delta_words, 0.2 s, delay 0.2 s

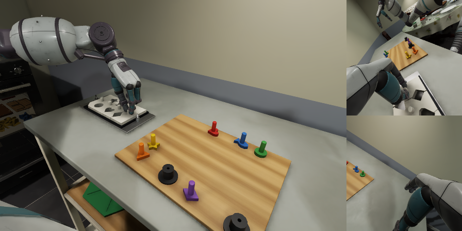R 387 131 99, 0 100 1, 60 0 80, 119, tips 21 -14 152, 30 130 154, 6 130 155. L -150 318 578, 2 100 -4, -80 4 60, 0, tips 21 -43 153, 24 -71 155, 9 -55 79. Camera 362, 1 51 86, 100 -3 0

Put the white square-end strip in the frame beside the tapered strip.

R right 0t500500500i500500500m500500500 L down 1 tipaway 0 open 11t500509500i499491500m500501502
